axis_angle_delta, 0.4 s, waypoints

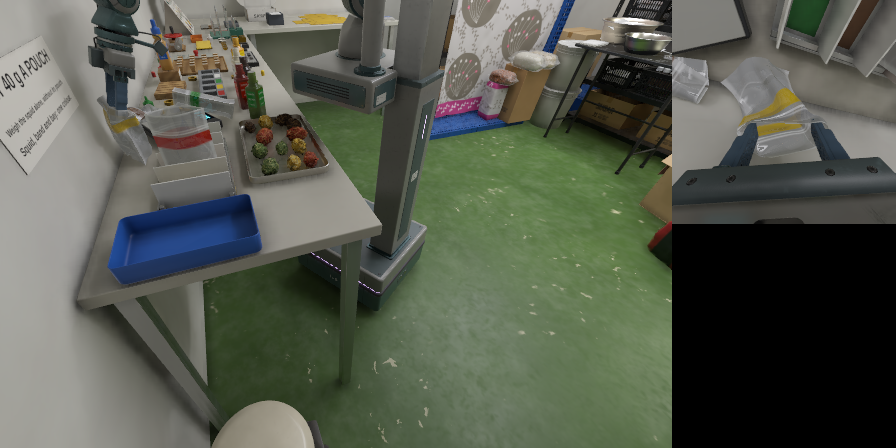R 268 686 972, 7 37 -93, -99 17 0, 65. Base. Camera -573 932 1236, 46 -59 -66, -78 -62 0

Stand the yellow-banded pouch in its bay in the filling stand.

position: -0.5 0.8 -0.1; rotation: 0.97 -0.23 0.04 2.4; gripper: 6.8
base: 0.0 0.0 0.0
